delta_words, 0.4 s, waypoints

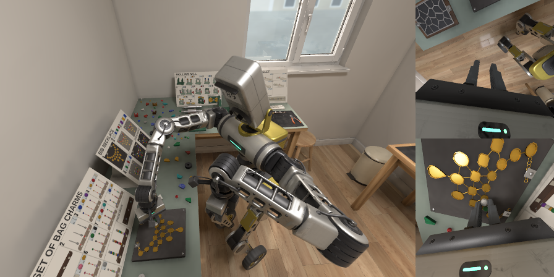R -245 824 430, 0 100 0, -82 0 -57, 14. L 37 560 318, 0 100 1, 48 -1 88, 24. Base. Camera 877, -1 63 78, 100 1 0

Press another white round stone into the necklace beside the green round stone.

R left 1 down 6 tipaway 0 close 14 L right 0 B500500500
